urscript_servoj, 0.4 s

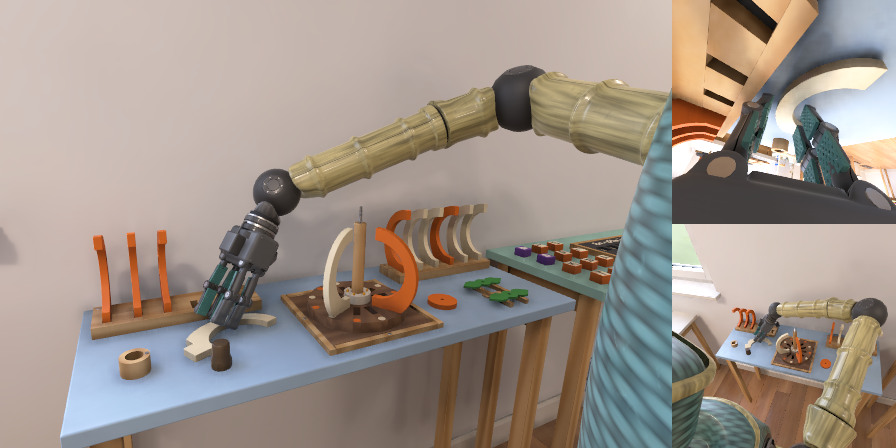R joints 104 26 62 96 -48 -43 125, 735 96 32, -13 55 -82, -98 -21 1, 38. Torso joints 512. Camera 106 321 348, 78 -58 -24, -59 -81 3
servoj([1.8226, 0.4483, 1.0743, 1.6758, -0.8302, -0.7538, 2.1770])
rq_move(168)
set_torso([0.512])

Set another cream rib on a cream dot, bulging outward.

servoj([1.8167, 0.4509, 1.0768, 1.6757, -0.8287, -0.7469, 2.1700])
rq_move(254)
